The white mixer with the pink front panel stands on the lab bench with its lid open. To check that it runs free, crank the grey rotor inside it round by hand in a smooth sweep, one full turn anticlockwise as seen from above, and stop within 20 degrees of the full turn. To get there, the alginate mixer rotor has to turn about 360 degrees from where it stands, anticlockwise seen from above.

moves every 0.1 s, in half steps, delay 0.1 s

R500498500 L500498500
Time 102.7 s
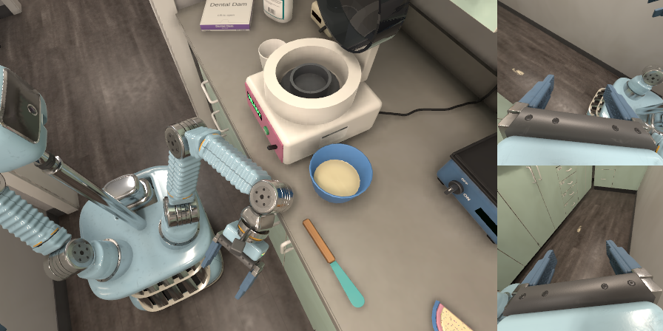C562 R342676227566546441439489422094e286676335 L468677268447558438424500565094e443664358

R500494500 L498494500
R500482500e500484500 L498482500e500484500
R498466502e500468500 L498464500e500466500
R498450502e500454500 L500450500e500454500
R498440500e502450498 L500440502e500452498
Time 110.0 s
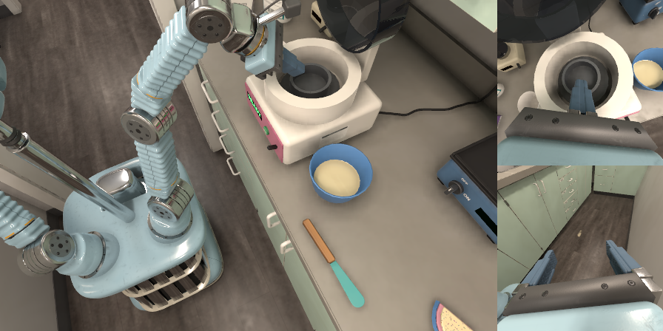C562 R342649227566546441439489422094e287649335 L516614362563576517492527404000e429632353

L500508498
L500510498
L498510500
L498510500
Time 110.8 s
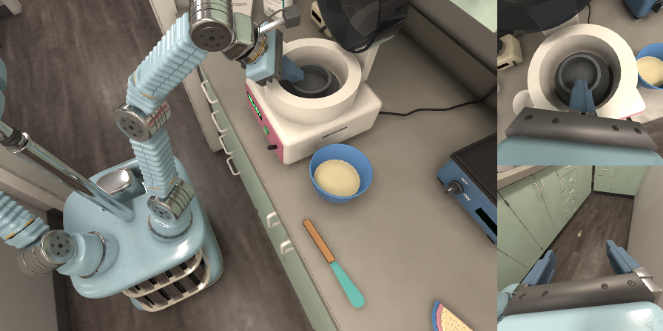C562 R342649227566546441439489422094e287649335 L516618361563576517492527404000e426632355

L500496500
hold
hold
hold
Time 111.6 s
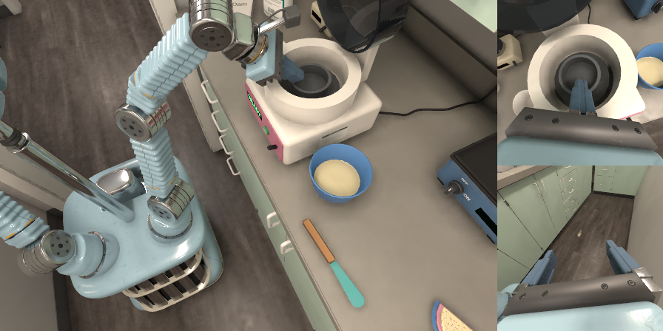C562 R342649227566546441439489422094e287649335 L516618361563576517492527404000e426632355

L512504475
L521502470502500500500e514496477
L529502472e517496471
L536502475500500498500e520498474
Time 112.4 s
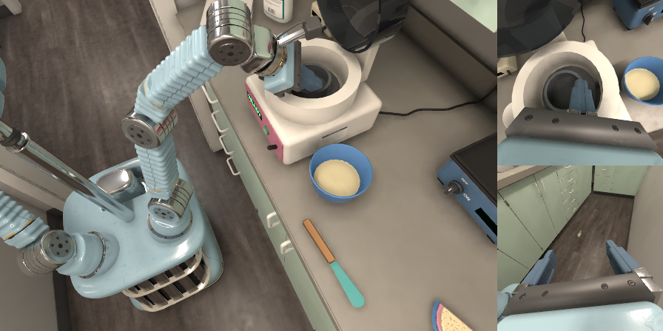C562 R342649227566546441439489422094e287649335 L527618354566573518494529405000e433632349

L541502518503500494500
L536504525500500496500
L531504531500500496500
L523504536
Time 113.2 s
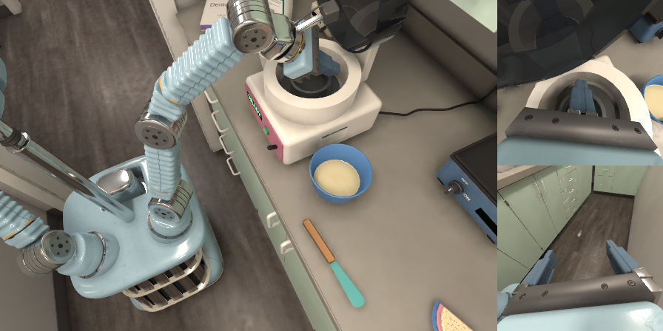C562 R342649227566546441439489422094e287649335 L535618366570569518495530405000e438633350

L482502539
L475504532500500504500
L469504527499500506500
L464504521499500506500
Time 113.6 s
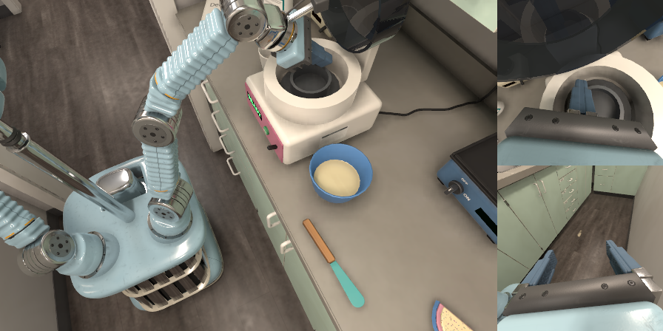C562 R342649227566546441439489422094e287649335 L531618372569570518495530405000e434633351

L461504512499500508500
L460504502499500508500
L460504494499500508500
L463504487499500508500
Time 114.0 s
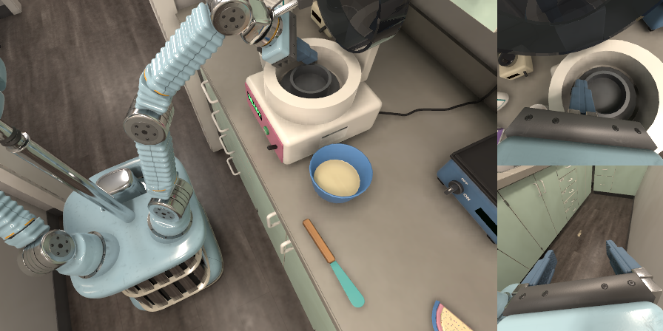C562 R342649227566546441439489422094e287649335 L524618374567572518494529405000e430632352

L466504481499500508500
L470504473497502508500
L475504468
L483504462499500506500
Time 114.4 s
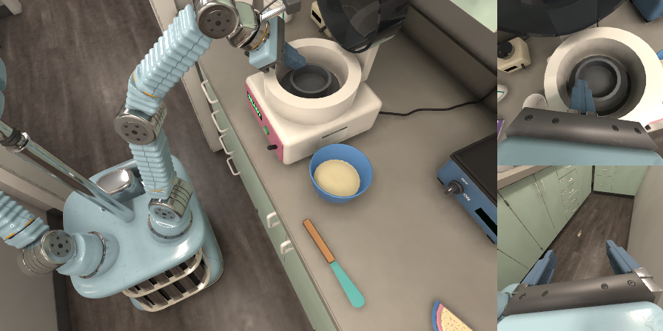C562 R342649227566546441439489422094e287649335 L517618369564575517493528404000e425631352

L490504461
L497504462500500504500
L503504468
L504504476
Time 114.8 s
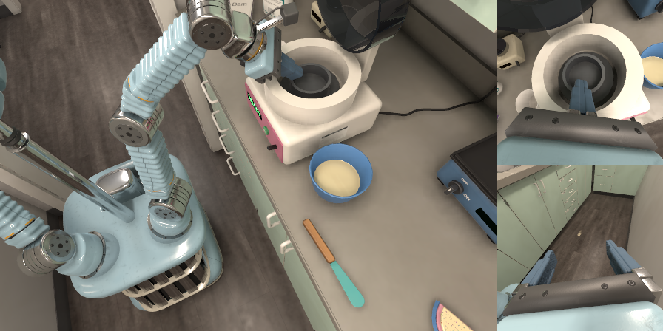C562 R342649227566546441439489422094e287649335 L516618362563576518493528404000e424631350

L506504482
hold
hold
hold
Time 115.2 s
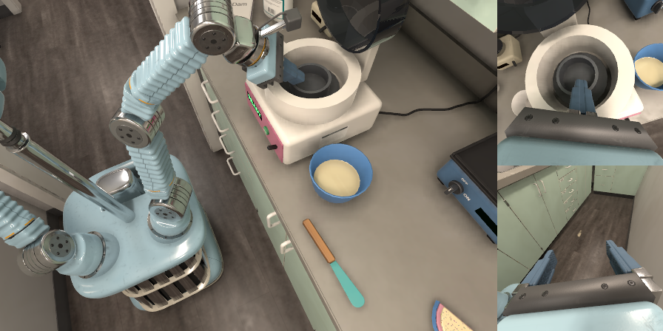C562 R342649227566546441439489422094e287649335 L516618360563576517493528404000e424631350

L494492495
L486480495500502500540
L469462491500502496540
L455446490501500494540
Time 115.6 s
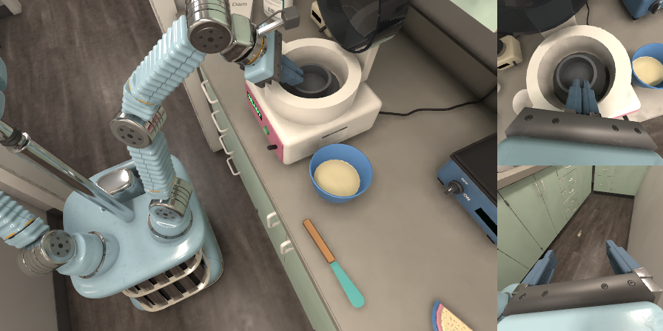C562 R342649227566546441439489422094e287649335 L515616359563576517492528404013e425631349

L441442485501500492540
L433444482501500492540e474496480
L423452481503500492540e454494472
L421460481503500492531e445496465
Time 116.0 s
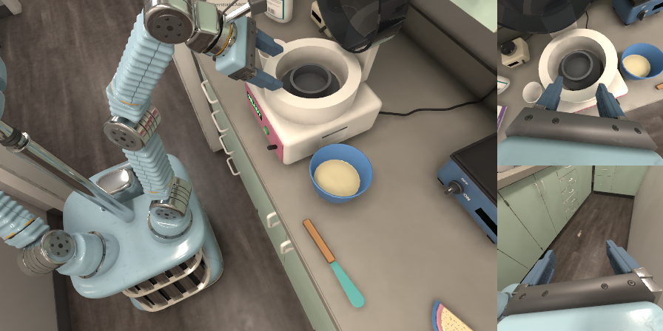C562 R342649227566546441439489422094e287649335 L501605356567572518494529405078e420630346

L422472479503502492500e433498466
L425480481501500492500e429502463
L441488485e442502471
L461494490500500498500e460502480
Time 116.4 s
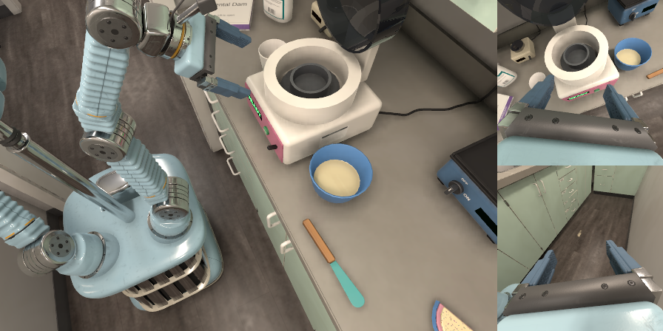C562 R342649227566546441439489422094e287649335 L487600352571568519496531405094e407630339

L482498496e481502490
L494500499e492502497
Le500502500
hold
hold
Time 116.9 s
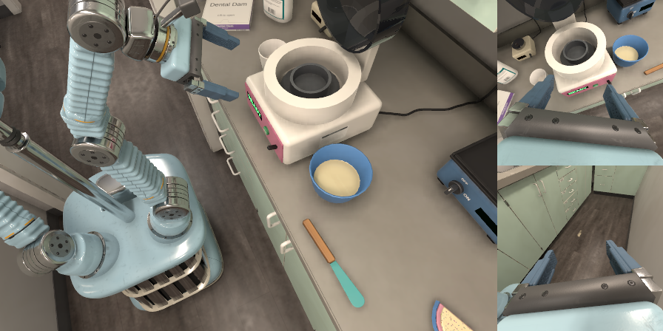C562 R342649227566546441439489422094e287649335 L485601352571568519495531405094e405630338

hold
hold
hold
L502498502
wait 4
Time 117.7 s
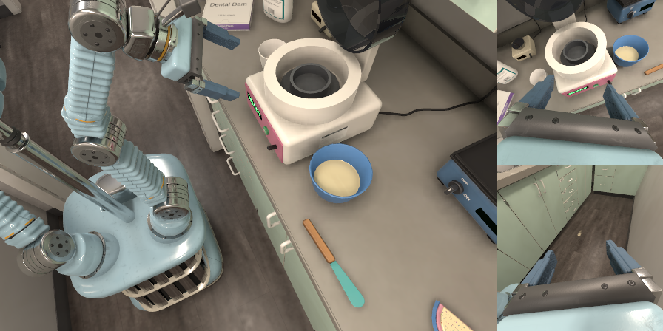C562 R342649227566546441439489422094e287649335 L485601352571568519495531405094e405630338

hold
hold
hold
hold
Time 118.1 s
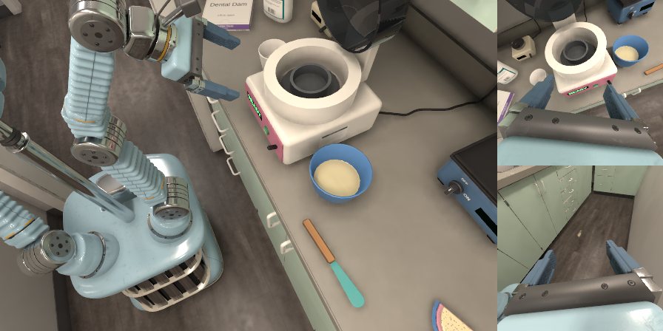C562 R342649227566546441439489422094e287649335 L485601352571568519495531405094e405630338

hold
hold
hold
hold
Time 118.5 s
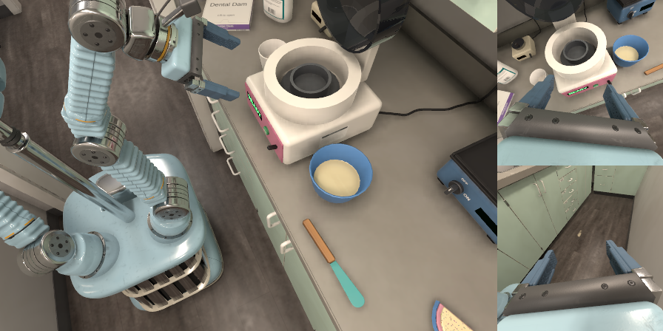C562 R342649227566546441439489422094e287649335 L485601352571568519495531405094e405630338

done
